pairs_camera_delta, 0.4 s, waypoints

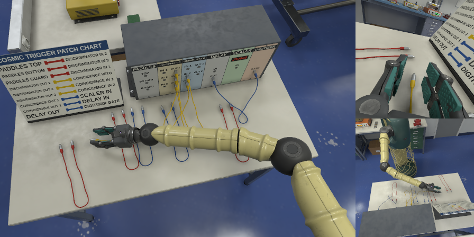R -321 79 989, -94 8 32, 7 -90 44, 40. Camera 989, 2 -44 -90

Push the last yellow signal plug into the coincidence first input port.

position x=-16 y=+5 z=+30 rotation rx=+0.2 ry=+0.3 rz=+0.5 grip=-12
